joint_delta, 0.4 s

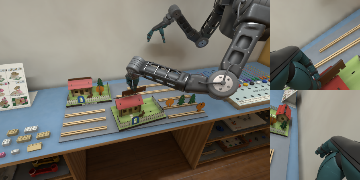R joints 11 19 -22 132 7 -101 30, 459 -160 356, 0 0 -100, 100 0 0, 96, tips 15 -12 123, 21 106 124, 4 106 125, -13 107 122. L joints 14 39 -18 93 68 -68 -48, 511 271 198, -2 -1 -100, -51 86 0, 0, tips 15 -41 124, 20 -55 125, 3 -53 123, -10 -40 67. Torso joints 604. Base. Camera 310 996 705, 21 -80 -57, -96 -26 0

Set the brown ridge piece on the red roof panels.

R500500501500501500500500 L568462477393498503453500t500485494i499507497m501507496r500500500 B500500500
